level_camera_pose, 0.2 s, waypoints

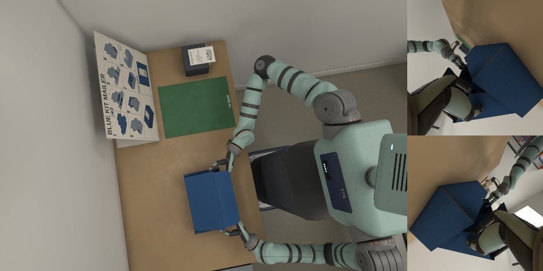R 51 1104 23, -94 0 -33, 33 0 -94, 0, tips 12 32 103, 14 42 104, 3 43 104. L 86 1101 -190, -100 -1 0, 0 0 -100, 0, tips 10 -30 103, 19 -40 104, 3 -41 104. Base. Camera 1209, 2 99 16, 100 -2 0
R513776256406500467533500406000t500500500i500500500m500500500 L521775203400499500500500400000t500500500i500500500m500500500 B500500500

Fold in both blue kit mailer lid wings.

R513777256406500467533500406000t502516494i502487495m500496499 L522777202400500501499500400000t507483494i497512494m501507498
